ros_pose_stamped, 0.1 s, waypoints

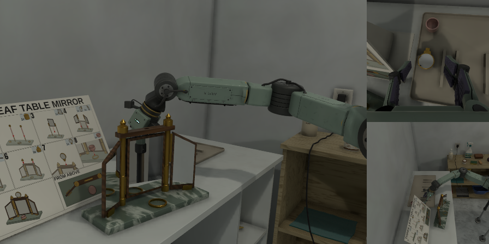R 948 48 94, 50 13 -86, 14 -99 -7, 76. Base. Camera 198 896 428, 53 -83 -21, -84 -55 5
pose: {position: {x: 0.9484, y: 0.0482, z: 0.0941}, orientation: {x: -0.962, y: -0.058, z: -0.261, w: 0.051}}
gripper: {position: 0.0760}
base: {forward: 0.0000, left: 0.0000, turn_left: 0.000}

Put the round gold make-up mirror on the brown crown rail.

pose: {position: {x: 0.9503, y: 0.0571, z: 0.0751}, orientation: {x: -0.954, y: -0.120, z: -0.272, w: 0.038}}
base: {forward: 0.0006, left: 0.0000, turn_left: 0.000}
